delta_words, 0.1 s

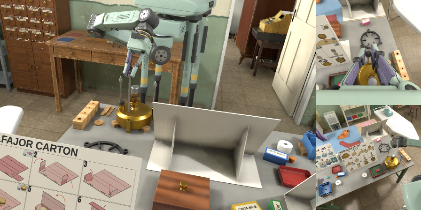R -82 397 1002, -24 74 -62, -93 0 36, 15. Base. Camera 1485, 3 47 88, 100 -7 0

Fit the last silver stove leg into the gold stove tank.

R down 3 close 8
